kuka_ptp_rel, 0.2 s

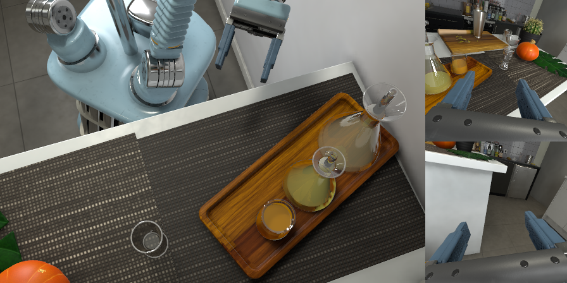R joints -6 -52 -9 133 30 35 100, 316 -255 931, 88 43 -19, 47 -80 37, 94. L joints 36 -32 -19 67 37 77 132, 201 506 1146, 96 15 -25, 17 -99 3, 71. Torso joints 241. Camera 554 634 1788, -30 -16 -94, -47 88 0

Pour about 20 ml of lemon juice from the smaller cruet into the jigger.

L: PTP_REL {A1 -0.56, A2 3.69, A3 -4.90, A4 -3.93, A5 -0.12, A6 -2.45, A7 -0.91}
L: GRIP(70.5)
